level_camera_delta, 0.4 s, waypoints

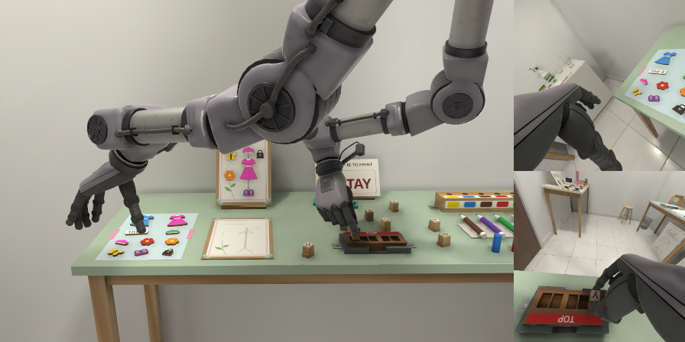R 221 423 895, 42 91 -3, -32 12 -94, 7, tips 15 31 124, 22 61 126, 5 45 63, -12 43 55, -28 40 51. L -277 327 728, 0 100 0, 93 0 -37, 96, tips 15 12 123, 26 -105 124, 5 -106 125, -16 -106 122, -40 -102 103. Base. Camera 477, -1 30 95, 100 2 0

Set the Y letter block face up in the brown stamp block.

R500508500500500500493t504519494i498481493m500500500r500499500l500499500 L500500500 B500500500
